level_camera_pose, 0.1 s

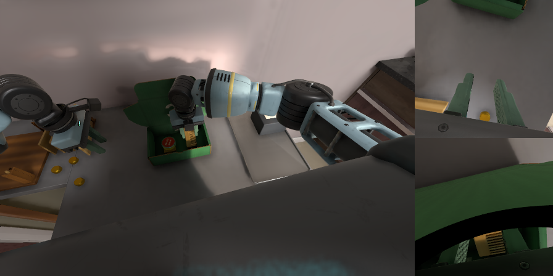R -71 499 364, -1 100 2, 97 0 23, 39. L -332 408 254, 13 99 9, 26 5 -96, 29. Base. Head -14 56. Camera 1354, 0 83 56, 100 0 0
R482625341499600502597500523039 L417602313513599509526505404029 B500500500 E500500

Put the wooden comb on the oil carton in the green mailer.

R482627341499600502597500523037
